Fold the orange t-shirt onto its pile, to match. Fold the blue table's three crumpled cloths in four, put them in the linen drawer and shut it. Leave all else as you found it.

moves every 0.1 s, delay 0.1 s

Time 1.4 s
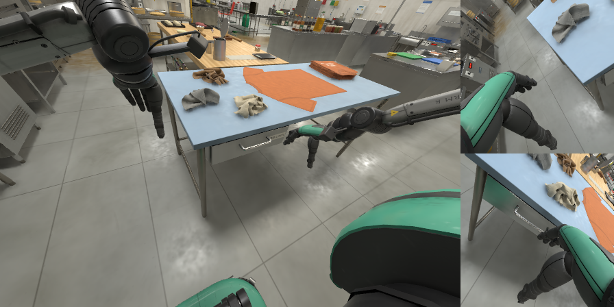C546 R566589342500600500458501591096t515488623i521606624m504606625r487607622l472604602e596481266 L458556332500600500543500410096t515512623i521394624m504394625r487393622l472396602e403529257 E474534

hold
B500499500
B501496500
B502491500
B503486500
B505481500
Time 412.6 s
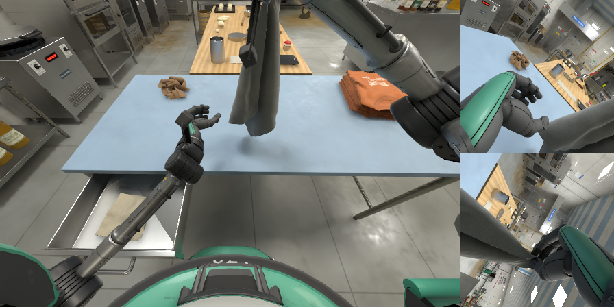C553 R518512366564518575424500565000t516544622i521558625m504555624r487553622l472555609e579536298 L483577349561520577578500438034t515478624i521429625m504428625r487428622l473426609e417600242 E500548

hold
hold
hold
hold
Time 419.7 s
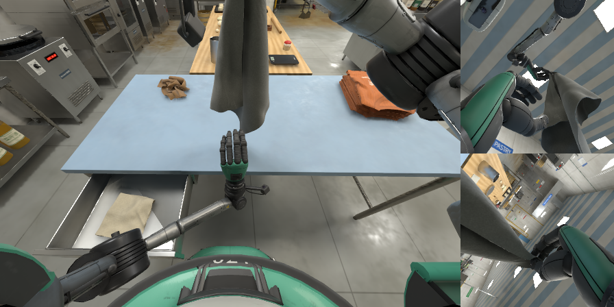C553 R503493353575497566434500575000t516544622i521558625m504555624r487553622l472555609e560521302 L504582329494450586497587550031t515476624i521431625m504430625r487430621l473428609e438601256 E500548

hold
hold
L500499501
L500498503t500501500i500499500m500499500r500499500l500499500
L499496506
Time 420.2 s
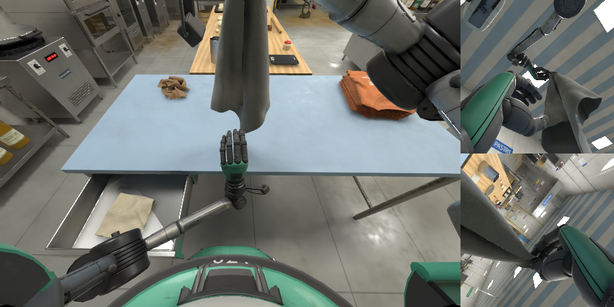C553 R503493353575497566434500575000t516544622i521558625m504555624r487553622l472555609e560521302 L504582330494450586497587550031t515476624i521431625m504430625r487430621l473427609e439601256 E500548

L499495508t500502500i500497500m500498500r500498500l500498500
L499495510r500498500
L499494512501500500500t500503500i500497500m500497500r500497500l500498500
L499493514l500498500
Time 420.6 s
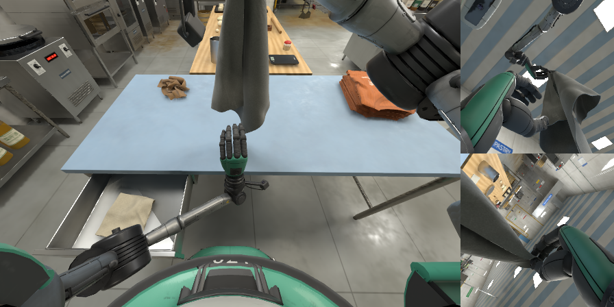C553 R503493353575497566434500575000t516544622i521558625m504555624r487553622l472555609e560521302 L503580334494449586497586551036t515478624i521428625m504428625r487428622l473425609e439600259 E500548

L500493515t500503500i500498500m500497500r500497500l500497500
L499493516t500503500i500498500
L499493516t500503500i500497500m500498500r500497500l500497500
L499493515501500500500
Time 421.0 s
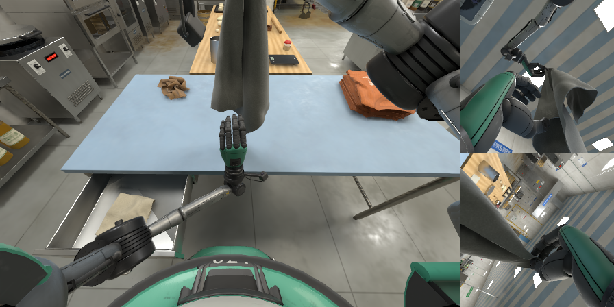C553 R503493353575497566434500575000t516544622i521558625m504555624r487553622l472555609e560521302 L503577341494449586497586551042t515482624i521425625m504425625r487424622l473422609e441598263 E500548

L499494515
L498494515
L499495515
L499495512
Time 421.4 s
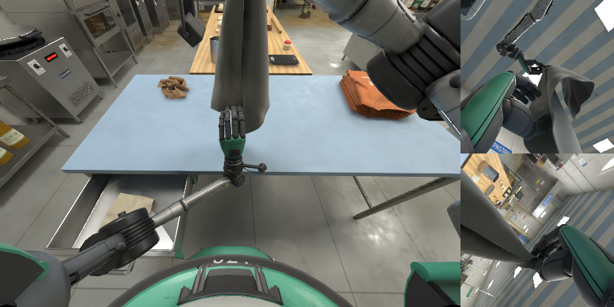C553 R503493353575497566434500575000t516544622i521558625m504555624r487553622l472555609e560521302 L502575347494448585497586552044t515482624i521424625m504424625r487423622l473421609e443596267 E500548

L499494509
L499493506
L500493503
L500493501
